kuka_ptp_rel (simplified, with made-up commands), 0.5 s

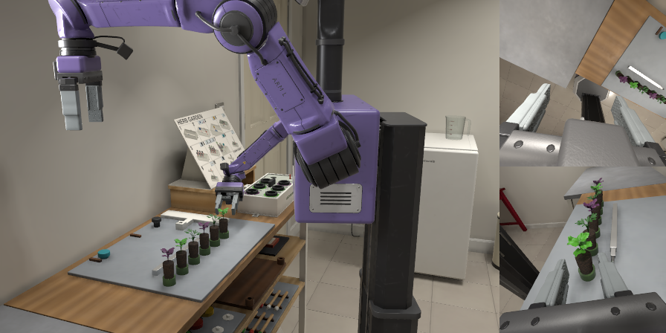R joints 88 90 49 89 11 -87 76, 350 -375 92, 5 93 -37, 100 -6 0, 44. L joints 154 12 22 69 16 -110 51, 544 219 484, 0 0 -100, 0 -100 0, 94. Torso joints 822. Base. Camera 153 1105 613, 7 -97 -24, -100 -7 -1

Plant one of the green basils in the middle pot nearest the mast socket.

R: PTP_REL {A1 -1.13, A2 -2.54, A3 -1.53, A4 3.33, A5 -0.50, A6 7.18, A7 -4.26}
L: PTP_REL {A1 0.07, A2 -0.02, A3 0.01, A4 0.07, A5 0.00, A6 0.02, A7 0.03}
